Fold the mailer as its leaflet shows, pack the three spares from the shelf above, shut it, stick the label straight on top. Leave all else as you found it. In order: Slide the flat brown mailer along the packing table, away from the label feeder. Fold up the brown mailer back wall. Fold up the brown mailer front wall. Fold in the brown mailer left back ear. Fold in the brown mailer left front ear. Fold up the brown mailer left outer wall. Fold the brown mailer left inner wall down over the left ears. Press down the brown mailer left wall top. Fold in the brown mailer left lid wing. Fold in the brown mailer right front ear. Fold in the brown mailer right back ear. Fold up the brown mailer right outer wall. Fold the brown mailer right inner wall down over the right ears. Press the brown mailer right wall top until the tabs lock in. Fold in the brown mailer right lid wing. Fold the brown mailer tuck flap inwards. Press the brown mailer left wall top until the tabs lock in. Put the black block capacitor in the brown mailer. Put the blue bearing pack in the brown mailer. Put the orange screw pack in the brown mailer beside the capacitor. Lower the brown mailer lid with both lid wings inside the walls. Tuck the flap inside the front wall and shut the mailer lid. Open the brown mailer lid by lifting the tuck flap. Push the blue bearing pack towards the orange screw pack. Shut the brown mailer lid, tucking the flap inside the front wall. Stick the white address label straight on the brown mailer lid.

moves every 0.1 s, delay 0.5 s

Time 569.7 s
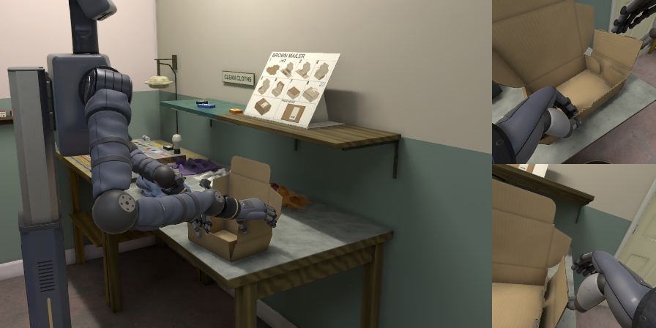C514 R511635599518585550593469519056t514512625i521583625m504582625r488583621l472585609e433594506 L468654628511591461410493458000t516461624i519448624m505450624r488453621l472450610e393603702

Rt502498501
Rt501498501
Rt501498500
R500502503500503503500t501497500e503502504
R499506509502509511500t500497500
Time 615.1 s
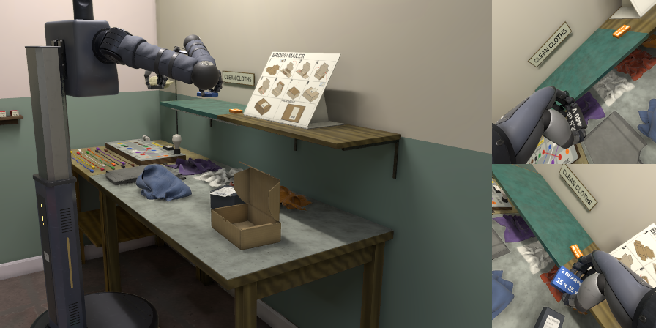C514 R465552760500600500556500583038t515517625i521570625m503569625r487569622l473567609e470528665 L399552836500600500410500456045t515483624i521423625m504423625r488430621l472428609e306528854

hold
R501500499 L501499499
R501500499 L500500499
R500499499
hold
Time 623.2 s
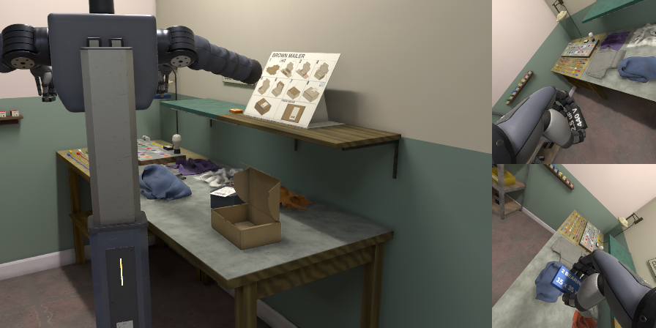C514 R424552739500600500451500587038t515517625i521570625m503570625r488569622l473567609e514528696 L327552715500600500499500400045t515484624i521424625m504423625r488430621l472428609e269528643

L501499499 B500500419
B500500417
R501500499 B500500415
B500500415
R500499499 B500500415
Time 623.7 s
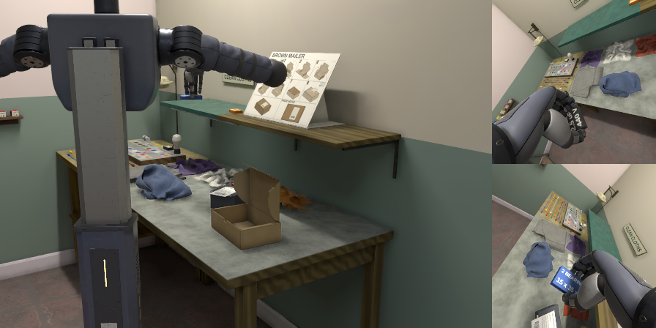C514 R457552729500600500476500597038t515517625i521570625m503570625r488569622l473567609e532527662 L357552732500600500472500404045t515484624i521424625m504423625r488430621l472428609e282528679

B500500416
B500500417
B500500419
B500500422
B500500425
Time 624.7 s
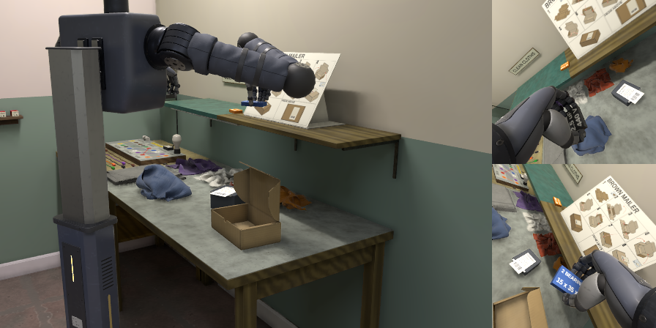C514 R516552672500600500540500592038t515517625i521570625m503570625r488569622l473567609e536527578 L438552735499600500419499441045t515484624i521424625m504423625r488430621l472428609e343528737

B500500452
B500500459
R499500501 B500500465
L498500501 B500500471
B500500478
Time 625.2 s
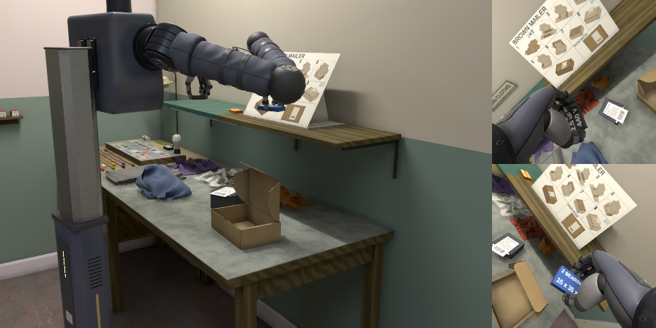C514 R526552646500600500559500581038t515517625i521570625m503570625r488569622l473567609e524527548 L464552725499600500409499460045t515484624i521424625m504423625r488430621l472428609e374528748

B500500485
R499499501 B500500492
hold
hold
hold
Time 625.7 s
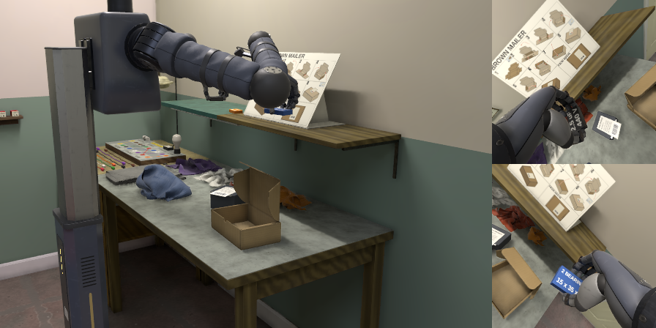C514 R529552629500600500570500572038t515517625i521570625m503570625r488569622l473567609e515528533 L478552715499600500404499473045t515484624i521424625m504423625r488430621l472428609e390528751

hold
hold
R494513491500492500500 L499517481499503504500
R488527482500483500500 L498535464499506508500
R485533477500480500500 L498542455499507509500
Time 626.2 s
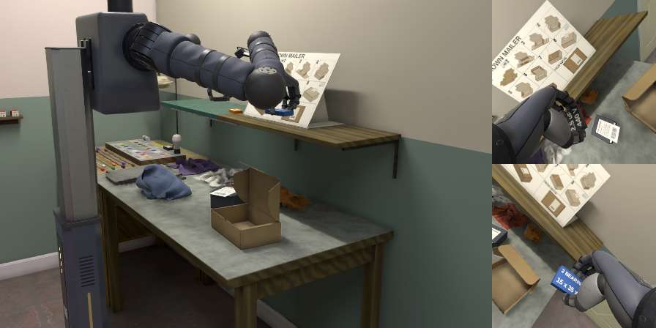C514 R529552627500600500571500570038t515517625i521570625m503570625r488569622l473567609e514528532 L480552714500600500403500475045t515484624i521424625m504423625r488430621l472428609e392528751

R486532477500480500500 L498541454499507509500
R486533478500480500500 L498541455499507509500
R486533480500480500500i501492498m501495498r499497499 L498542458499507509500
R485532481500480500500 L498542458498507509500
R485532480500480500500 L498543458498507509500
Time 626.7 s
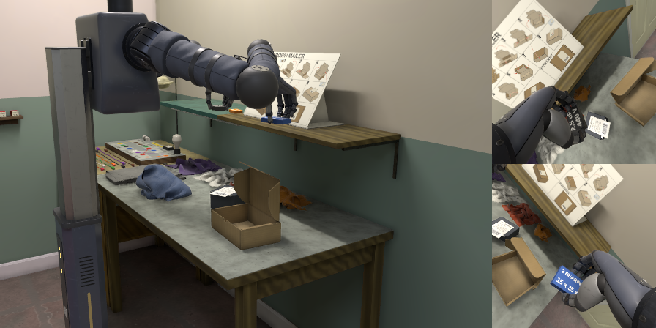C514 R524563620500600500553500585038t515517625i521570625m503570625r488569622l473567609e507525521 L479566699489599499402489483045t515484624i521424625m504423625r488430621l472428609e399535748

R486532479500480500500 L500544460499506506500
R487532478500480500500 L502546464e512523478
R486532479500480500500 L504548471500500495500
R486530481500481500500 L505549477500497488500
R491519489500488500500 L506550481501495485500
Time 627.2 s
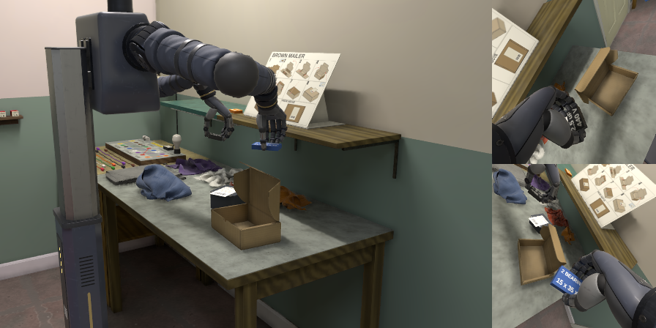C514 R517579610500600500521500598038t515516625i522569625m504569625r487569622l473567609e497518509 L477587678473596499404473495045t515484624i521424625m504423625r488430621l472428609e414550737

R497506497500495500500 L507551484501494485500
R499500500 L511550489501495486500e486521481
L516548498501496488500e491516484
L522541510500498493500e498509490
L525535520500499497500e505502496
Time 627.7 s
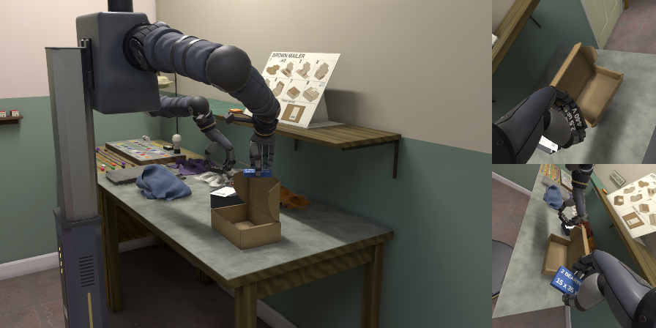C514 R511595600500600500489500599038t515516625i522569625m504569625r487569622l473567609e494516507 L480613663484599500402484494045t515484624i521424625m504423625r488430621l472428609e413564725

L525531523
L521532520
Rt501516497i499494499m500496499r500498500 L515533514
L509533507
L504529503
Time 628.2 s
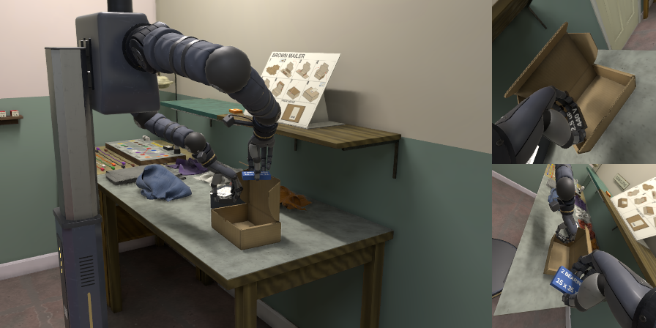C514 R510595600500600500488500599038t515516625i522569625m504569625r487569622l473567609e494516507 L491639665499600500401500488045t515484624i521424625m504423625r488430621l472428609e410571718

L501523501
L500517500t502487498i500508499m499505499e503503493
L499512501
L500506501
hold
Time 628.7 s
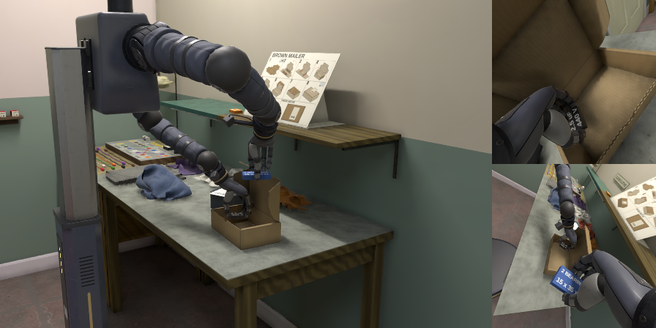C514 R511595600500600500488500599038t515517625i521570626m504570625r487569622l473567609e494516507 L497655669500600500401500488045t515484624i521424625m504423625r488430621l472428609e414574712

hold
Rt499514497i500492498r501497499
Lt500487498
hold
R500499501 L499500501
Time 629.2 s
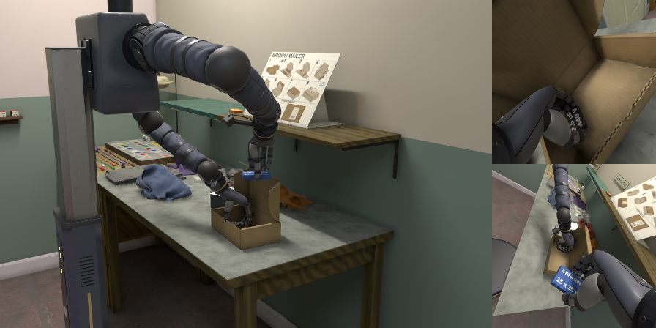C514 R511595600500600500488500599038t516517625i521570626m504570625r487569622l473567609e494516507 L497661670500600500401500488045t516484624i521424626m503424625r488430621l472428609e415575709

R499499502
L500500501
Lt499487498
R500500500 L500500500
hold
Lt500493500i500504500m500502500
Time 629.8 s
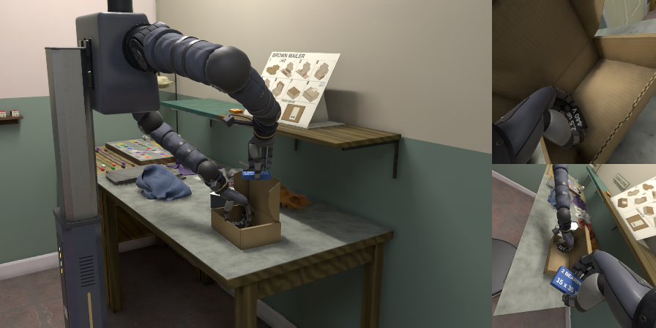C514 R511595600500600500488500599038t515516624i521570625m504569625r488569622l473567609e494516507 L497661670500600500401500488045t516484624i521424626m503424625r488430621l472428609e415575709

Lt501500500i500500501m500501500
Lt501502500i500498500m500499500r500498500l500498500
Lt501503500i500497500m500497500r500497500l500497500
Lt500503500i500496500m500496500r500495500l500495500
Lt500506500i500493500m500493500r500488500l500488500
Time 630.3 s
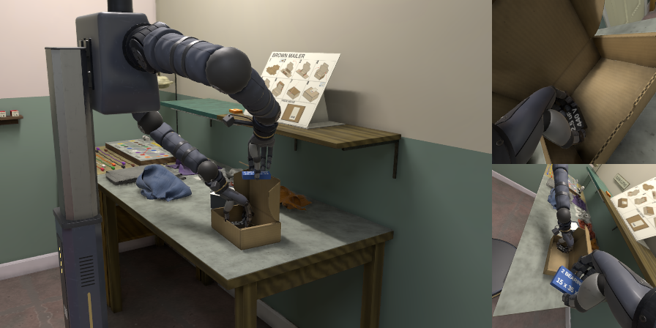C514 R510595601500600500488500599038t515516624i521570625m504569625r488569622l473567609e494516507 L497661670500600500401500488045t515484624i521424626m503423625r488430621l472428609e415575709

Lr500487500l501489500
Li500496499m501496500
Lt499501500l500497500
Ll500498500
hold
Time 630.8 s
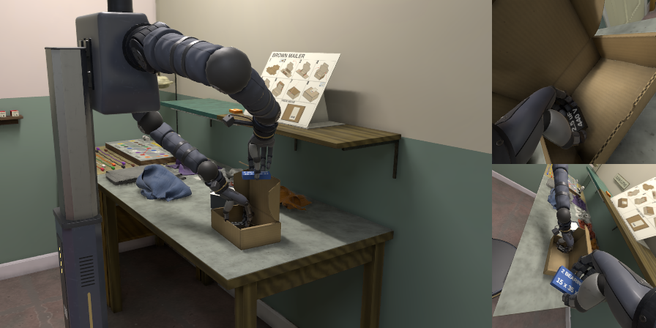C514 R510595601500600500488500599038t515516624i521570625m504569625r488569622l473567609e494516507 L497661670500600500401500488055t516488624i521418626m503419626r488424622l472422610e415575709

hold
L500492500
L499478500
L497467499
L494462497
L488461491e494491516
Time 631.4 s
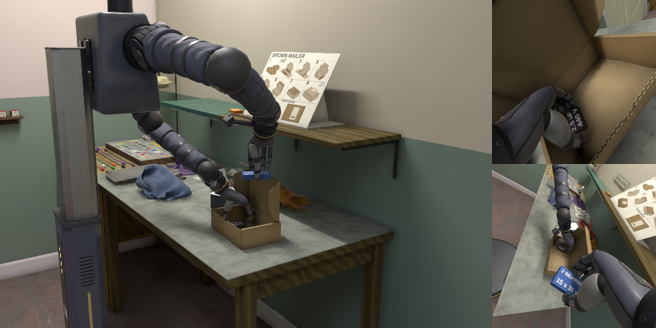C514 R510595601500600500488500599038t515516624i521570625m504569625r488569622l473567609e494516507 L497661670500600500401500488062t515492624i521414625m504415626r488414621l473412609e415575709

L480462483
L474465476
L471468472
L475463482499501504500i500501500e497496506
L483453503499504510500e509482520
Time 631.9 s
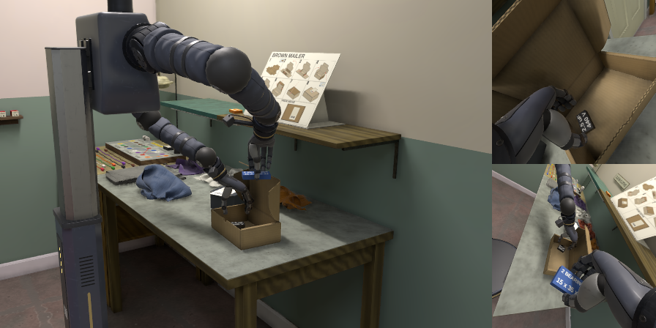C514 R510595601500600500488500599038t515516624i521570625m504569625r488569622l473567609e494516507 L493642667500600500401500488062t515492624i521414625m504415626r488414621l473412609e412571717

R496508510 L490445518499506515500e516473527
R488523527 L492442523499506517500e519470526
R482533538 L492444527499505516500e515468525
R480535541 L491449533499504514500e507467526
R478536541 L490456542499501508500e492468527
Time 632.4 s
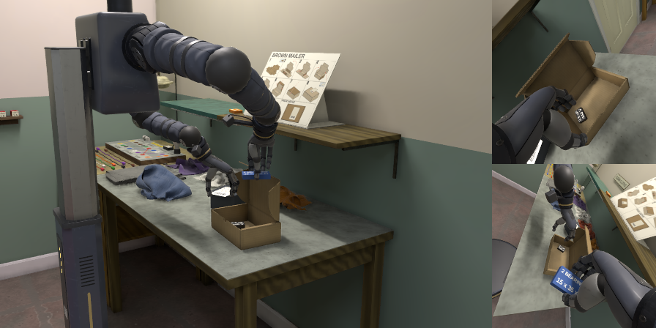C514 R510595601500600500488500599038t515516624i521570625m504569625r488569622l473567609e494516507 L480620661491600500401491491061t515492624i521415625m504415626r488414621l473412609e409568722

R478536541 L490466551500496501500e473470529
R479535541 L489473557501494497500
R481536541 L489477560501493496500
R489538536 L490479560501493495500
R503540527 L490480559501494495500
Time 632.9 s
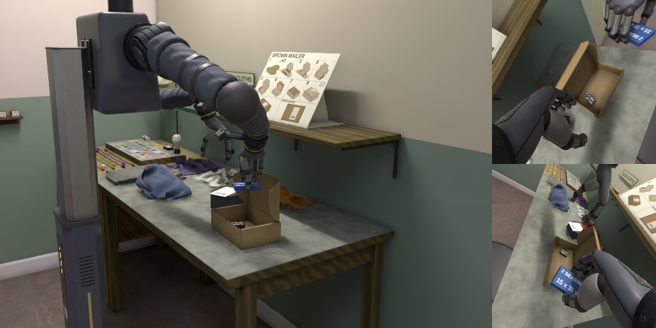C514 R502612619499600500488500599038t515516624i521570625m504569625r488569622l473567609e499540520 L475595676470596500404470497061t515492624i521415625m504415626r488414621l473412609e413552736

R515540517 L490480558501494496500
R523538509 L490479558501493496500
R522537505 L490479558502493495500
R515537503 L489480559502493495500
R508534502 L489480559501493495500
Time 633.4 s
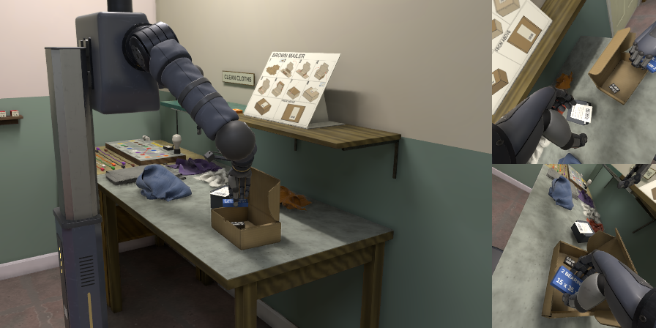C514 R495633639500600500488500599038t515516624i521570625m504569625r488569622l473567609e497561539 L470582708478598498403478485061t515492624i521415625m504415626r488414621l473412609e389536748

R504528501 L489480559501493495500
R501522500 L488481558501494495500
R500515500 L486482558502494495500
R500509499 L484485559502493495500
L483489559501493495500
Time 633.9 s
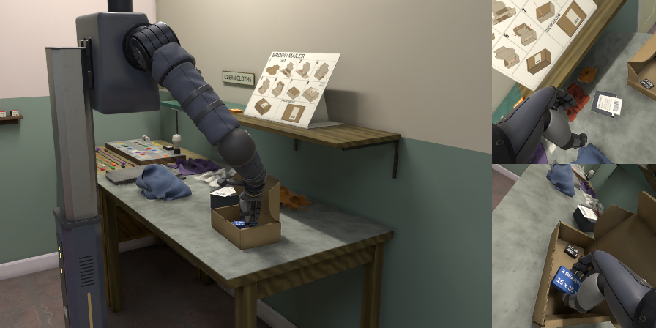C514 R504653642499600500488500599038t515516624i521570625m504569625r488568622l473567609e497566550 L465571740487599498405487473061t515492624i521415625m504415626r488414621l473412609e369520750

L493493557501494496500
L512497555501495497500
L532500549501497498500e543523512
Rt500515498e503498501 L547502541
L554501535
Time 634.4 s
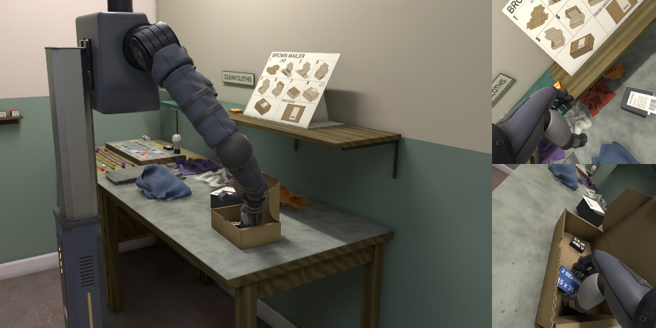C514 R505661642500600500488500599038t515516624i521570625m504569625r488568622l473567609e496569554 L457562775497600499408497460061t515492624i521415625m504415626r488414621l473412609e359511747

R501500500 L555502533
L543501524
L521501510
L505500501
L499499499
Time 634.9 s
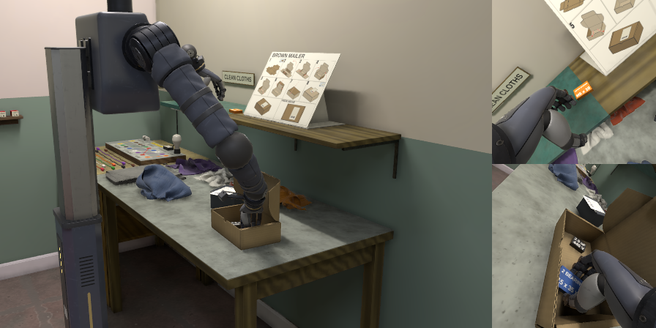C514 R505661642500600500488500599038t515516624i521570625m504569625r488568622l473567609e496568554 L475562797500600499410500456061t515492624i521415625m504415626r488414621l473412609e382522752

hold
hold
hold
R501500500 L502500499
L501500499
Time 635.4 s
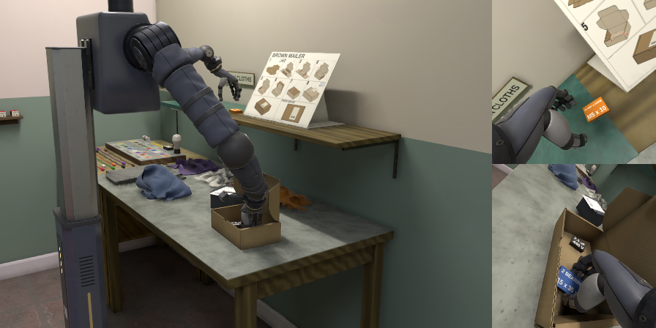C514 R505661642500600500488500599038t515516624i521570625m504569625r488568622l473567609e496568554 L486562804500600500410500457061t515492624i521415625m504415626r488414621l473412609e398523751

hold
L500500499
hold
Rt500511499i500495499m500497499r500498500 L502501499
Rt500504500i500498500m500499500r500499500 L507506493500501500500
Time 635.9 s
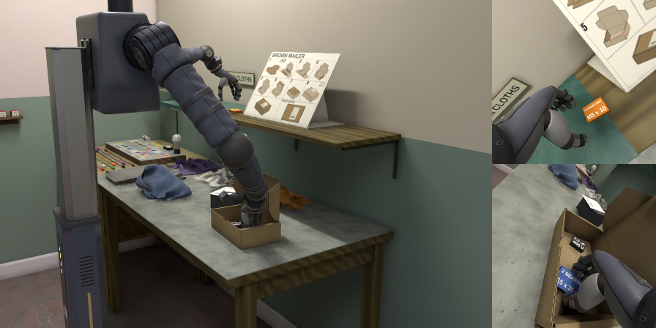C514 R505661642500600500488500599038t515516624i521570625m504569625r488568622l473567609e496568554 L487563804500600500410500457061t515492624i521415625m504415626r488414621l473412609e398524751

Rt500499500i500501500m500501500r500501500l500501500 L514511486500502500500
Rt500498500i500502500m500502500r500502500l500503500 L516515484500502500500
R500498500t500497500i500504500m500504500r500504500l500504500 L515515487
R500487500t500496500i500504500m500505500r500505500l500505500 L509515492500501500500
R499474499t500494500i500510500m500510500r500512500l500515500 L504514496
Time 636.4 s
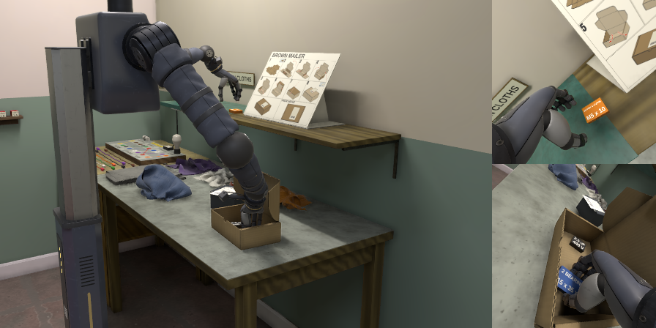C514 R505661642500600500488500599040t515515625i521570625m504570625r488569622l473567609e496568554 L489564801500600500409500458061t515492624i521415625m504415626r488414621l473412609e399524751

R497466498t500498500 L500513499
R493464497m500506500 L499511500t500496500i500505500m500504500r500504500l500503500
R486463496t500502500 L500507500t500495500m500505500r500505500l500504500
R479463495 Lt500495500i500505500m500505500r500505500l500504500
R474464495 L499502499t500495500i500505500m500505500r500505500l500503500
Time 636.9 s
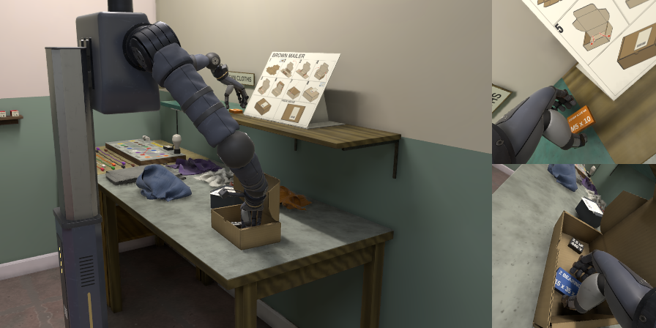C514 R505653642500600500488500599053t515510625i521578626m504578625r488578622l473578610e497567551 L494573797500600500409500459061t515492624i521415625m504415626r488414621l473412609e402528750

R474466493500501500500 Li500505500m500505500r500505500l500504500
R490472483502504500500 Lt500496500i500505500m500505500r500505500
R510479471503507500500 Lt500496500i500505500m500505500r500505500l500503500
R520482465504508500500 Lt500496500i500505500m500505500r500505500l500503500
R522483465505508500500 Lt500495500i500505500m500505500r500505500l500503500
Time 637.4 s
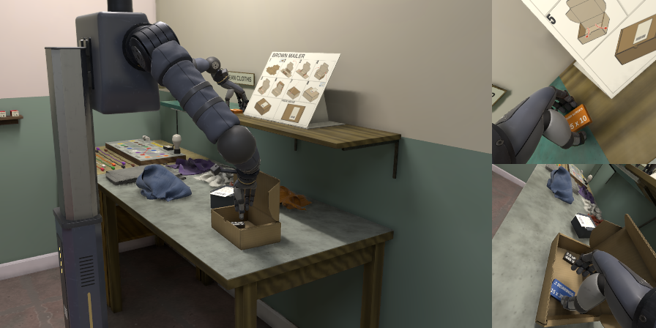C514 R496635640500600500488500599056t515511625i521582625m504581625r488582622l473584609e497562541 L494574797500600500409500459052t515487624i521421625m504419625r488420621l473417610e402529749

R522483465505509501500 Li500505500m500505500r500505500l500503500
R521482466504509501500 Lt500495500i500505500m500505500r500505500l500503500
R520481466504508500500 Lt501500500i501500500m500505500r500505500l500504500
R520482465505508500500 Li500499500m500505500r500499500
R521482465505509500500 Li500499500m500502500r500499500l500504500
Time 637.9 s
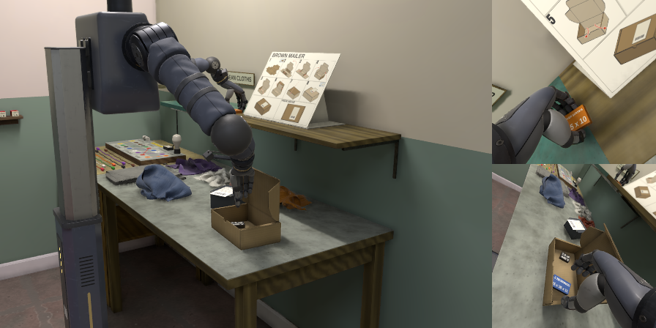C514 R499623626501600507500493600056t515511625i521582625m504582625r488582622l473584609e495550524 L494574796500600500409500459042t515484624i521429625m504426625r488427622l473422609e402529749

R519484468504509500500 Lt500493499i500504499m500500499r500501500l500508500
R512490480 Lt500487498i500507499m500501499
Lt500483497i500509498m500503499
R501500500500500500500 Lt500485498r500503499
Lm500504499
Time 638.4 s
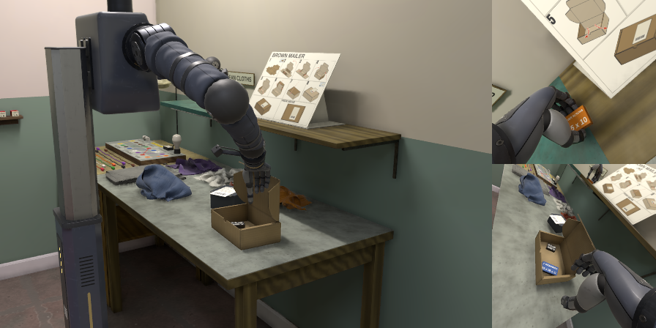C514 R511612607503599515516485597056t515511625i521582625m504582625r488582622l473584609e492528509 L494574796500600500409500459039t515484625i521429625m504431626r488430622l473427609e402529749

hold
L499500500
L497488499
L493477497
L478477486
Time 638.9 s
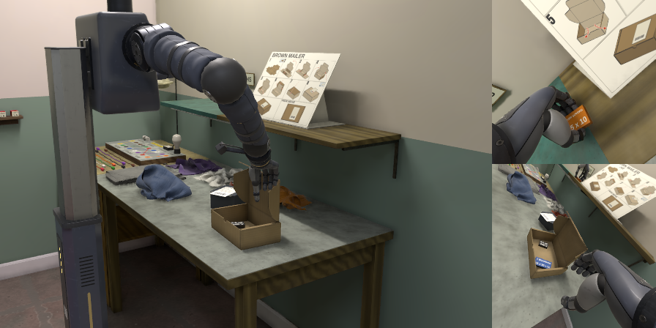C514 R514610602503598517521482596056t515511625i521582625m504582625r488582622l473584609e492522507 L494574796500600500409500459036t515482624i521431625m504431625r488431622l473434610e402529749

L461486474
L449493467e435485501
L447497464e435477497
L450501460
L459503455499501501500
L480505447498504503500
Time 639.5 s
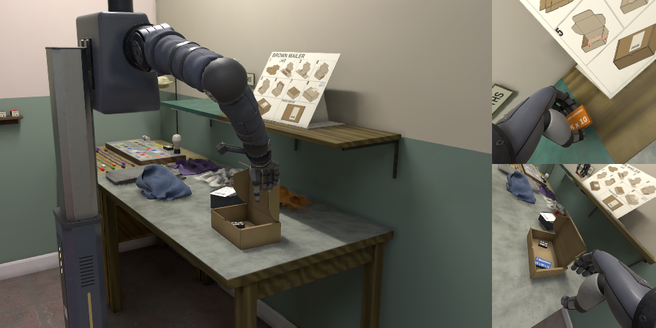C514 R514610602503598517521483596056t515511625i521582625m504582625r488582622l473584609e492522507 L488567792500600500409500459036t515482624i521431625m504431625r488431622l473434610e389526751

L501507441498506505500
L511511439498507506500
L514514440498507506500
L512517440498507506500
L510518440498507506500
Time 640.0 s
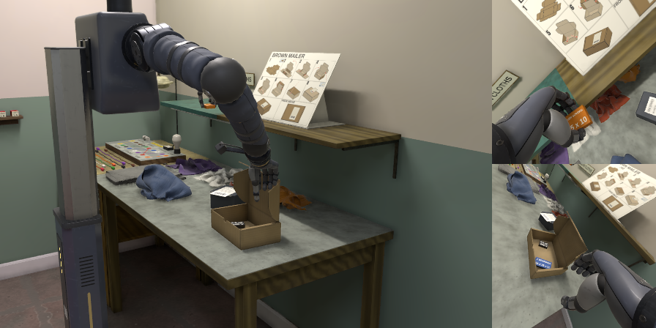C514 R513610602504598517521483596056t515511625i521582625m504582625r488582622l473584609e492522507 L462567768499600500408499461036t515482624i521431625m504431625r488431622l473434610e361514748

R499500500 L509518440498507505500
L509518440499507505500e534524500
L509519440499507506500
L510518441498507506500
L510519441498507505500
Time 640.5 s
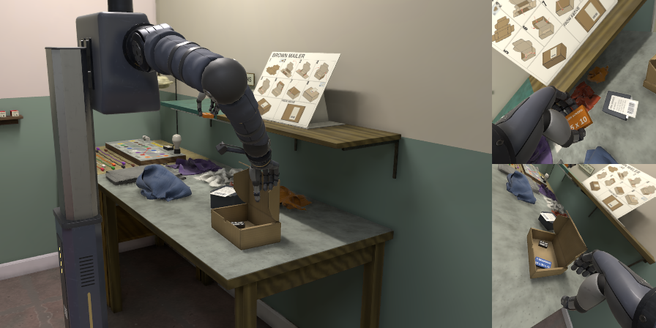C514 R514610602503598517521483596056t515511625i521582625m504582625r488582622l473584609e492522507 L467574738489599499405489472036t515482624i521431625m504431625r488431622l473434610e372524750

L509519440499507505500
L509518440499507505500
L510518440498507505500
L511521441499506504500
L512523443499504501500e538525469
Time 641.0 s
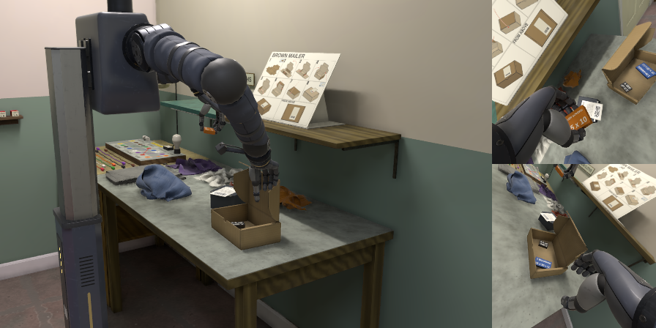C514 R514610602503598517521483596056t515511625i521582625m504582625r488582622l473584609e492522507 L472584706478598498404478485036t515482624i521431625m504431625r488431622l473434610e393539747

L516526447500500492500e526526468
L519530451501495484500e513530466
L519533453501493480500e505532462
L518531457501493480500t499486498e502530462
L512519473500496487500e500518476
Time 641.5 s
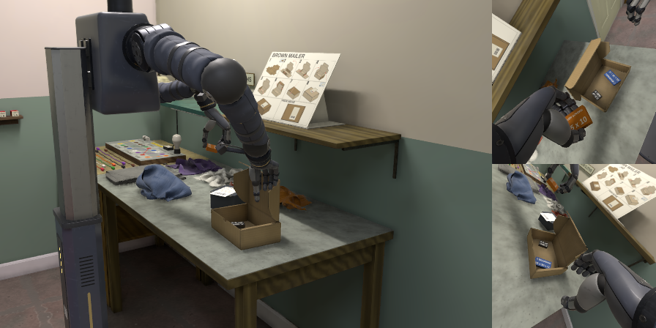C514 R514610602503598517521483596056t515511625i521582625m504582625r488582622l473584609e492522507 L477595674470595500405470497036t515482624i521431625m504431625r488431622l473434610e417555732

L504507491
L501501501500499498500
hold
hold
hold
